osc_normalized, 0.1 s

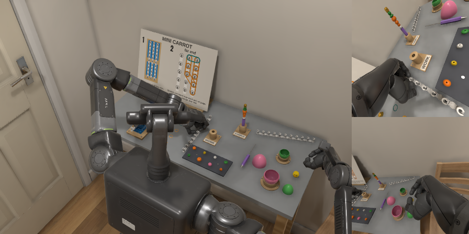R 424 -335 221, 13 70 -71, 98 -18 1, 0, tips 18 36 106, 19 58 107, 6 43 75, -10 40 66, -22 39 60. L 513 146 14, 0 0 -100, -82 57 0, 7, tips 17 -31 106, 18 -62 108, 7 -43 74, -10 -41 66, -21 -39 59. Base. Camera -407 -428 1132, 58 44 -69, 55 -83 -5

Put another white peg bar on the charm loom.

[0.000, 0.000, 0.000, 0.000, 0.000, 0.000, 1.00, 0.000, 0.000, 0.000, 0.000, 0.000, 0.000, 0.000, 0.000, 0.000, 0.000, 0.000, 0.000, 0.000, 0.000, 0.000, 0.000, 0.000, 0.000, 0.000, 0.000, 0.000, 0.86, 0.000, 0.000, 0.000, 0.000, 0.000, 0.000, 0.000, 0.000, 0.000, 0.000, 0.000, 0.000, 0.000, 0.000, 0.000, 0.000, 0.000, 0.000]
